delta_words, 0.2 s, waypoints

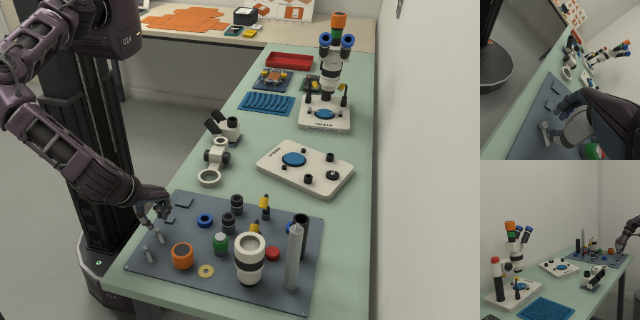R -184 600 603, 16 98 -10, 52 0 86, 24, tips 13 21 104, 20 58 106, 5 57 105, -8 34 56, -18 33 50. Base. Camera 651, 0 59 81, 100 0 0

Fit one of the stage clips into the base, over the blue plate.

R down 15 cw 1 open 1t500499500i500499499m500500499r500500500l500500500 B500500500
